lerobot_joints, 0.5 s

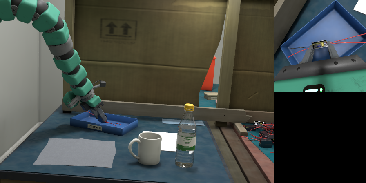R joints -38 14 23 29 33 -6 100, 563 312 42, 43 37 -82, 67 -75 1, 44. Torso joints 278. Camera 782 -1292 512, -4 98 -21, 100 5 6
{"j1.pos": -38.3, "j2.pos": 13.8, "j3.pos": 23.1, "j4.pos": 28.8, "j5.pos": 33.0, "j6.pos": -5.6, "j7.pos": 100.1, "grip.pos": 40, "t1.pos": 277.8}

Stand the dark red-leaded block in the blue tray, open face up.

{"j1.pos": -39.1, "j2.pos": 14.0, "j3.pos": 23.1, "j4.pos": 28.6, "j5.pos": 33.2, "j6.pos": -5.5, "j7.pos": 100.2, "grip.pos": 30, "t1.pos": 277.8}
